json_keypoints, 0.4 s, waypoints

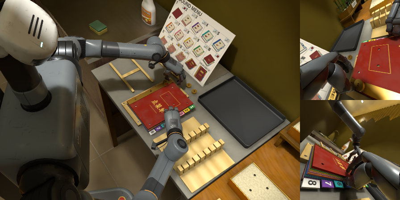R 426 261 42, 7 63 -77, 8 77 64, 14, tips 17 31 124, 25 61 125, 6 61 124, -14 61 121. L 490 465 53, -2 1 -100, -94 35 2, 36, tips 12 -19 123, 26 -72 124, 6 -72 125, -13 -40 67. Base. Camera 261 -396 1042, 8 61 -79, 99 -13 -1
{"right": {"points": [417.3, 184.6, 134.5, 424.4, 247.8, 31.3, 427.2, 273.6, 52.8], "thumb": [17.3, 30.9, 123.6], "index": [24.8, 61.3, 124.8], "middle": [5.6, 61.0, 124.4], "ring": [-13.9, 61.4, 120.8]}, "left": {"points": [492.0, 463.9, 172.5, 463.8, 475.1, 53.0, 516.5, 455.6, 52.0], "thumb": [11.7, -19.4, 123.1], "index": [25.8, -72.3, 124.4], "middle": [5.6, -71.8, 124.9], "ring": [-13.1, -40.4, 66.7]}, "base": [0.0, 0.0, 0.000]}

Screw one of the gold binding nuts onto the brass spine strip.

{"right": {"points": [416.1, 185.4, 133.4, 423.4, 250.3, 31.7, 425.8, 273.2, 50.9], "thumb": [18.4, 34.8, 123.7], "index": [24.6, 61.8, 124.7], "middle": [5.6, 60.3, 124.4], "ring": [-13.4, 60.7, 120.7]}, "left": {"points": [465.8, 457.5, 172.3, 442.1, 448.7, 52.5, 487.5, 467.0, 52.1], "thumb": [15.9, -25.9, 123.5], "index": [25.8, -72.4, 124.3], "middle": [5.6, -71.5, 124.9], "ring": [-13.2, -40.7, 66.5]}, "base": [0.3, 0.0, -0.002]}
